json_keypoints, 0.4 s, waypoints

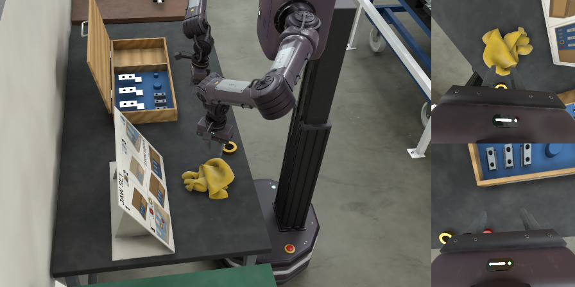R 349 -125 110, 18 0 -98, 1 -100 0, 74. L 313 263 147, 0 0 -100, 87 -50 0, 32. Base. Camera 502 1450 1348, -12 -71 -70, -99 12 5
{"right": {"points": [327.7, -124.8, 228.0, 348.5, -77.5, 109.8, 349.1, -171.8, 109.8]}, "left": {"points": [313.3, 262.5, 266.7, 335.2, 249.8, 146.6, 290.4, 275.6, 146.8]}, "base": [0.0, 0.0, 0.000]}

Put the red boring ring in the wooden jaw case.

{"right": {"points": [328.3, -124.4, 228.1, 349.1, -77.1, 110.0, 349.6, -171.4, 109.9]}, "left": {"points": [313.7, 262.6, 266.6, 335.7, 250.1, 146.5, 290.9, 275.8, 146.7]}, "base": [-91.2, 43.3, 0.027]}
